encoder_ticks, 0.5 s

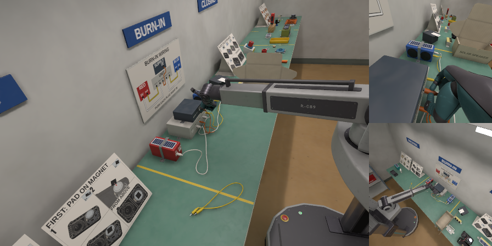R joints 26 81 185 -31 -60 107, 702 -399 109, 46 -2 -89, -37 -91 -17, 0, tips 16 38 104, 19 55 102, 7 32 69, -8 29 64, -17 31 56. Torso joints 702. Base. Camera 452 616 785, 29 -76 -58, -96 -25 -15
2344,2971,185,1698,1363,3264,0,16,38,104,19,55,102,7,32,69,-8,29,64,-17,31,56,702,0,0,2048

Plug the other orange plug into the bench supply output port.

2342,2970,195,1698,1361,3265,0,22,62,85,23,36,88,7,32,70,-8,28,63,-16,31,56,702,0,0,2048
